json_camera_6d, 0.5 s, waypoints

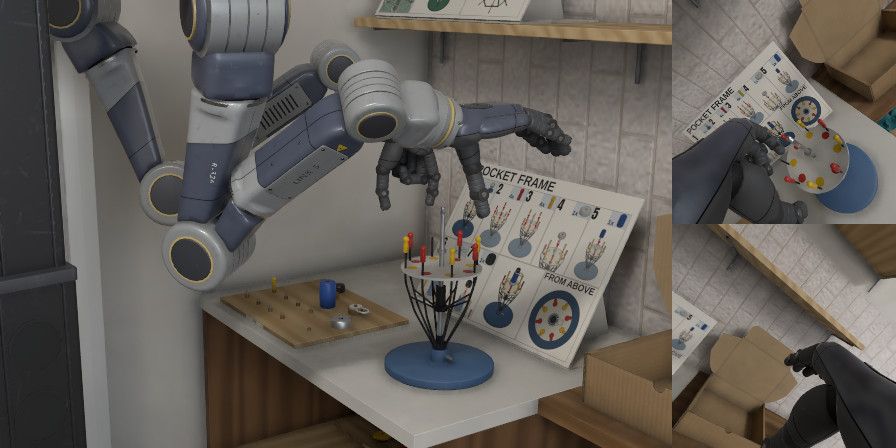R 216 -57 1146, 50 73 47, 72 -65 24, 96, tips 15 -12 123, 21 106 124, 4 106 125, -13 107 122, -28 104 102. L 109 -38 1460, 0 97 24, -91 10 -40, 40, tips 15 -11 125, 15 -87 126, 6 -44 74, -10 -40 66, -22 -39 59. Base. Camera 597, 0 -97 -24
{"right": {"position": [0.216, -0.057, 1.146], "rotation": [-0.482, -0.211, 0.851, 0.717, -0.653, 0.244], "gripper": 0.096, "thumb": [0.015, -0.012, 0.123], "index": [0.021, 0.106, 0.124], "middle": [0.004, 0.106, 0.125], "ring": [-0.013, 0.107, 0.122], "little": [-0.028, 0.104, 0.102]}, "left": {"position": [0.109, -0.038, 1.460], "rotation": [0.410, 0.216, -0.886, -0.912, 0.095, -0.399], "gripper": 0.040, "thumb": [0.015, -0.011, 0.125], "index": [0.015, -0.087, 0.126], "middle": [0.006, -0.044, 0.074], "ring": [-0.010, -0.040, 0.066], "little": [-0.022, -0.039, 0.059]}, "base": [0.000, 0.000, 0.000]}

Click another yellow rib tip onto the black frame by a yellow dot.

{"right": {"position": [0.217, -0.057, 1.146], "rotation": [-0.482, -0.210, 0.851, 0.716, -0.654, 0.244], "gripper": 0.096, "thumb": [0.015, -0.012, 0.123], "index": [0.021, 0.106, 0.124], "middle": [0.004, 0.106, 0.125], "ring": [-0.013, 0.107, 0.122], "little": [-0.028, 0.104, 0.102]}, "left": {"position": [0.109, -0.029, 1.462], "rotation": [0.410, 0.216, -0.886, -0.912, 0.095, -0.399], "gripper": 0.012, "thumb": [0.015, -0.029, 0.125], "index": [0.015, -0.065, 0.126], "middle": [0.006, -0.044, 0.074], "ring": [-0.010, -0.040, 0.065], "little": [-0.021, -0.039, 0.059]}, "base": [0.000, 0.000, 0.000]}
